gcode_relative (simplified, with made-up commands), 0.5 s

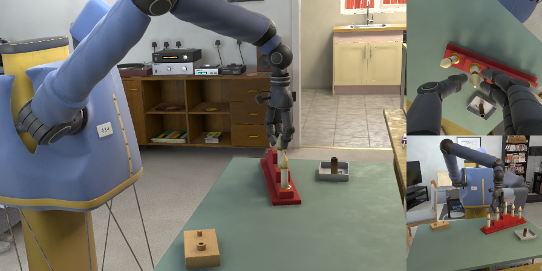R 727 76 169, -1 0 -100, -63 78 0, 27, tips 0 -25 177, 15 24 178, -15 24 178. Camera 1117 -1446 615, -38 89 -26, 92 38 -6

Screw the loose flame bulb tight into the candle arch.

G91 G1 X0.9 Y1.9 Z-0.2 A0.5 B-0.1 C55.2 S27.3
